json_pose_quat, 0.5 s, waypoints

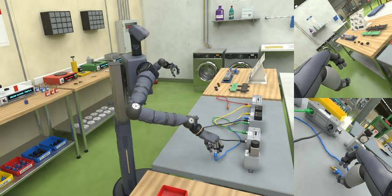R 326 -593 40, 16 -8 -98, 80 -57 17, 25, tips 15 27 124, 23 67 125, 6 68 125, -10 40 66, -21 39 59. L 489 408 243, 32 14 -94, -81 -47 -35, 33, tips 15 -23 124, 23 -71 125, 6 -70 126, -10 -40 66, -21 -39 59. Base. Camera -267 -1622 778, 21 92 -33, 97 -24 -8
{"right": {"position": [0.326, -0.593, 0.040], "rotation": [0.071, 0.885, 0.456, 0.054], "gripper": 0.025, "thumb": [0.015, 0.027, 0.124], "index": [0.023, 0.067, 0.125], "middle": [0.006, 0.068, 0.125], "ring": [-0.010, 0.040, 0.066], "little": [-0.021, 0.039, 0.059]}, "left": {"position": [0.489, 0.408, 0.243], "rotation": [0.145, -0.852, 0.492, -0.107], "gripper": 0.033, "thumb": [0.015, -0.023, 0.124], "index": [0.023, -0.071, 0.125], "middle": [0.006, -0.070, 0.126], "ring": [-0.010, -0.040, 0.066], "little": [-0.021, -0.039, 0.059]}, "base": [0.000, 0.000, 0.000]}

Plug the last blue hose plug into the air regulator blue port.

{"right": {"position": [0.330, -0.596, 0.016], "rotation": [-0.045, 0.883, 0.458, 0.092], "gripper": 0.027, "thumb": [0.015, 0.026, 0.124], "index": [0.023, 0.068, 0.125], "middle": [0.006, 0.069, 0.125], "little": [-0.021, 0.039, 0.060]}, "left": {"position": [0.489, 0.409, 0.244], "gripper": 0.032, "index": [0.024, -0.071, 0.125], "little": [-0.022, -0.039, 0.059]}}
